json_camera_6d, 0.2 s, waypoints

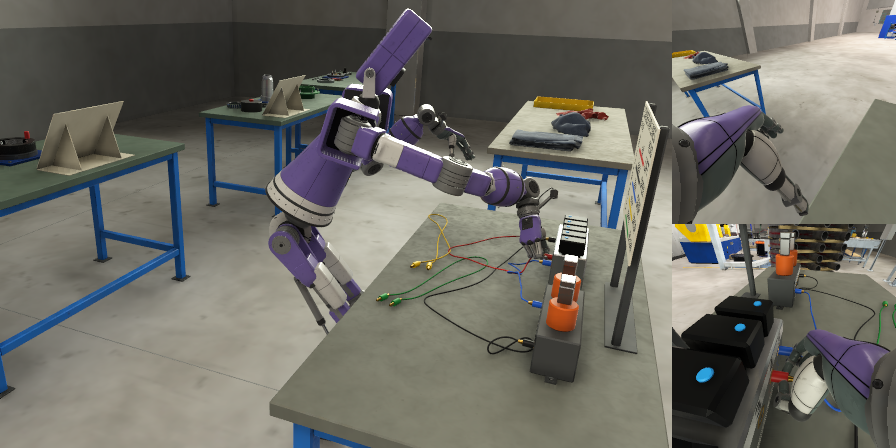R 626 106 1760, 44 88 16, -49 39 -78, 3, tips 17 34 107, 19 59 108, 6 44 66, -10 42 59. L 496 -260 2332, 27 96 -7, -80 19 -57, 96, tips 15 12 123, 21 -106 124, 4 -106 125, -13 -107 122. Base. Camera 739, 3 -94 -35
{"right": {"position": [0.626, 0.106, 1.760], "rotation": [0.750, -0.266, -0.606, -0.493, 0.386, -0.780], "gripper": 0.003, "thumb": [0.017, 0.034, 0.107], "index": [0.019, 0.059, 0.108], "middle": [0.006, 0.044, 0.066], "ring": [-0.010, 0.042, 0.059]}, "left": {"position": [0.496, -0.260, 2.332], "rotation": [0.533, -0.209, -0.820, -0.801, 0.187, -0.568], "gripper": 0.096, "thumb": [0.015, 0.012, 0.123], "index": [0.021, -0.106, 0.124], "middle": [0.004, -0.106, 0.125], "ring": [-0.013, -0.107, 0.122]}, "base": [0.000, 0.000, 0.000]}

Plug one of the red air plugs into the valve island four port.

{"right": {"position": [0.624, 0.092, 1.756], "rotation": [0.749, -0.268, -0.606, -0.493, 0.386, -0.779], "gripper": 0.010, "thumb": [0.017, 0.029, 0.106], "index": [0.017, 0.065, 0.107], "middle": [0.006, 0.044, 0.072], "ring": [-0.010, 0.041, 0.064]}, "left": {"position": [0.496, -0.260, 2.332], "rotation": [0.532, -0.209, -0.820, -0.801, 0.188, -0.568], "gripper": 0.096, "thumb": [0.015, 0.012, 0.123], "index": [0.021, -0.106, 0.124], "middle": [0.004, -0.106, 0.125], "ring": [-0.013, -0.107, 0.122]}, "base": [0.000, 0.000, 0.000]}
